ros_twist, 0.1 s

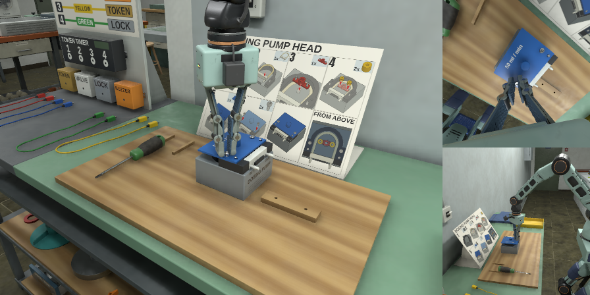R 520 -67 918, 0 0 -100, 77 -64 0, 9. Base. Camera 65 -375 1191, 73 51 -45, 57 -82 0

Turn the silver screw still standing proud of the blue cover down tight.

twist: {linear: {x: 0.000, y: 0.000, z: 0.000}, angular: {x: 0.02, y: 0.02, z: -0.10}}
gripper: {position: 0.025}
cmd_vel: {linear: {x: 0.000, y: 0.000}, angular: {z: 0.00}}
